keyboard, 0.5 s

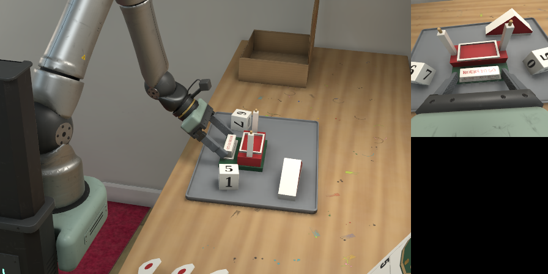R 70 769 1432, 75 65 -13, -17 0 -99, 102. Base. Camera 805, 1 47 88, 100 -2 0

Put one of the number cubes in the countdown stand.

> a12 r46 w50 e3
